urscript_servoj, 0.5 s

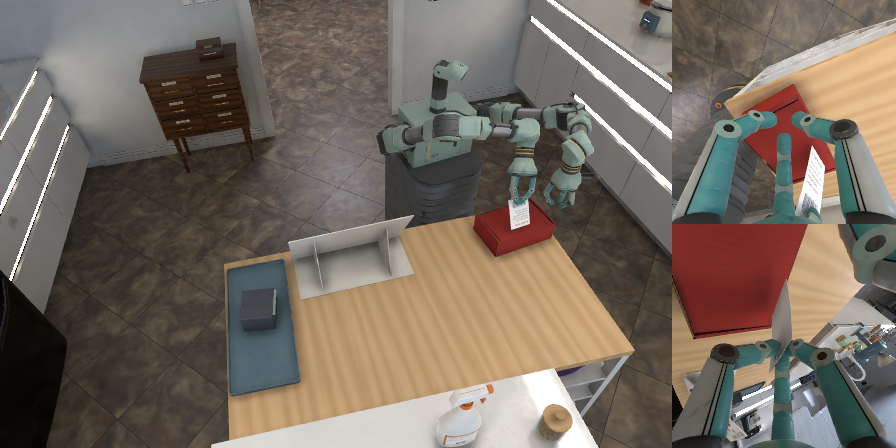R joints 130 -9 -109 81 -118 110 -118, 535 59 198, 55 -32 -77, 77 -16 61, 0, tips 0 -14 143, 4 -2 145, -6 1 145. L joints 115 29 -98 72 -115 125 0, 569 203 166, 0 0 -100, 100 1 0, 22, tips 0 19 147, 16 -9 147, -16 -9 146. Torso joints 244. Base. Camera 1484 -850 1370, -67 17 -72, 32 94 -8
servoj([2.2661, -0.1586, -1.9004, 1.4126, -2.0665, 1.9144, -2.0545]) # right
rq_move(255) # right
set_thumb([0.000, -0.014, 0.143]) # right
set_index([0.004, -0.002, 0.145]) # right
set_middle([-0.006, 0.001, 0.145]) # right
servoj([2.0037, 0.5033, -1.7123, 1.2554, -2.0038, 2.1806, -0.0037]) # left
rq_move(216) # left
set_thumb([0.000, 0.019, 0.147]) # left
set_index([0.016, -0.009, 0.147]) # left
set_middle([-0.016, -0.009, 0.146]) # left
set_torso([0.244])
set_base([0.000, 0.000, 0.0000])

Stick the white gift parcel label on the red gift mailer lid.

servoj([2.1953, -0.1510, -1.8824, 1.6050, -2.1393, 1.9228, -1.8499]) # right
rq_move(244) # right
set_thumb([0.000, -0.009, 0.141]) # right
set_index([-0.011, -0.006, 0.135]) # right
set_middle([0.010, -0.006, 0.136]) # right
servoj([1.9817, 0.4523, -1.6859, 1.2651, -2.0012, 2.1656, 0.0697]) # left
rq_move(215) # left
set_index([0.017, -0.010, 0.146]) # left
set_middle([-0.017, -0.010, 0.146]) # left
set_base([0.000, 0.000, 0.0001])
